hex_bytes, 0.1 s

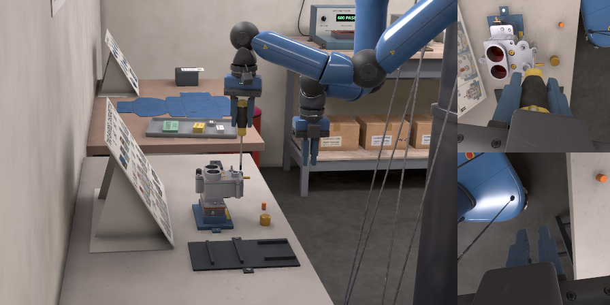R 236 614 1916, 0 100 1, -99 0 -13, 14. L 45 483 1830, 0 100 0, 99 0 -10, 31. Base. Camera 746, 1 30 96, 100 -2 0

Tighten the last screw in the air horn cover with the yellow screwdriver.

800800800800800800D8E80380A7F57FF7FD531FFF800800800
